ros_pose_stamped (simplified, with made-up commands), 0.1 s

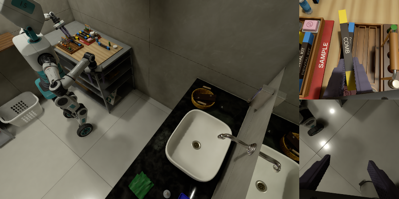R 278 -470 1033, 0 0 -100, 74 -67 0, 87. L 458 514 943, 22 -48 -85, -91 -41 -1, 18. Base. Camera -34 -1420 2007, 42 43 -80, 73 -68 1
right_pose: {position: {x: 0.2779, y: -0.4702, z: 1.0334}, orientation: {x: -0.915, y: -0.404, z: 0.000, w: 0.002}}
right_gripper: {position: 0.0865}
left_pose: {position: {x: 0.4580, y: 0.5141, z: 0.9435}, orientation: {x: 0.807, y: -0.522, z: 0.234, w: 0.148}}
left_gripper: {position: 0.0184}
base: {forward: 0.0000, left: 0.0000, turn_left: 0.000}

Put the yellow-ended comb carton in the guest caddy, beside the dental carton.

right_pose: {position: {x: 0.2779, y: -0.4703, z: 1.0331}, orientation: {x: -0.915, y: -0.404, z: 0.000, w: 0.002}}
left_pose: {position: {x: 0.4388, y: 0.4914, z: 0.9164}, orientation: {x: 0.744, y: -0.606, z: 0.220, w: 0.178}}
left_gripper: {position: 0.0169}
